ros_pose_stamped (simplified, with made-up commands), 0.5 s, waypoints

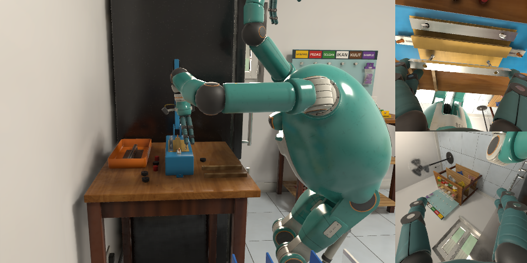R 119 -243 624, -49 -50 -71, 70 26 -66, 126, tips 0 -75 146, 12 74 147, -12 74 147. L 508 76 103, -10 -3 -99, 29 -96 0, 126, tips 0 93 134, 12 -91 135, -12 -80 141. Base. Camera 307 1211 381, 13 -97 -21, -99 -14 1
right_pose: {position: {x: 0.1195, y: -0.2428, z: 0.6241}, orientation: {x: -0.484, y: -0.789, z: 0.369, w: 0.082}}
right_gripper: {position: 0.1261}
right_thumb: {thumb_x: 0.0000, thumb_y: -0.0749, thumb_z: 0.1456}
right_index: {index_x: 0.0115, index_y: 0.0736, index_z: 0.1467}
right_middle: {middle_x: -0.0115, middle_y: 0.0736, middle_z: 0.1467}
left_pose: {position: {x: 0.5085, y: 0.0762, z: 0.1030}, orientation: {x: 0.988, y: 0.147, z: -0.053, w: 0.007}}
left_gripper: {position: 0.1261}
left_thumb: {thumb_x: 0.0000, thumb_y: 0.0929, thumb_z: 0.1338}
left_index: {index_x: 0.0115, index_y: -0.0913, index_z: 0.1353}
left_middle: {middle_x: -0.0115, middle_y: -0.0798, middle_z: 0.1414}
base: {forward: 0.0000, left: 0.0000, turn_left: 0.000}

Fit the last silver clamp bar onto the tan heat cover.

left_pose: {position: {x: 0.5080, y: 0.0771, z: 0.0892}, orientation: {x: 0.987, y: 0.151, z: -0.054, w: 0.012}}
left_thumb: {thumb_x: 0.0000, thumb_y: 0.0860, thumb_z: 0.1382}
left_index: {index_x: 0.0115, index_y: -0.0800, index_z: 0.1412}
left_middle: {middle_x: -0.0115, middle_y: -0.0797, middle_z: 0.1414}
base: {forward: 0.0000, left: 0.0001, turn_left: 0.000}
